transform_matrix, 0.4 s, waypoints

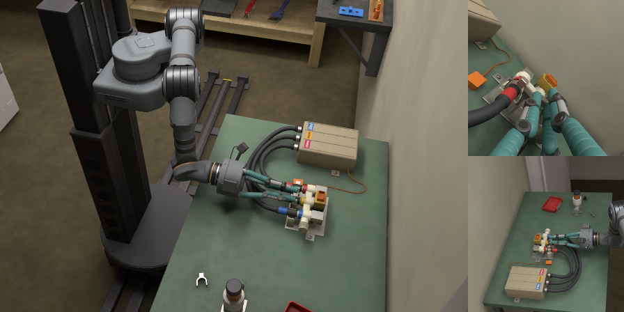R 579 -242 73, 100 1 -7, 7 2 100, 14. Camera 599 -1027 1035, -16 66 -73, 97 24 2
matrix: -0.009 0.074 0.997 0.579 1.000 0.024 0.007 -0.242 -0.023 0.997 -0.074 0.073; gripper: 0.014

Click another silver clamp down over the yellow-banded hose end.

matrix: -0.011 0.132 0.991 0.579 1.000 0.021 0.009 -0.242 -0.019 0.991 -0.132 0.052; gripper: 0.006
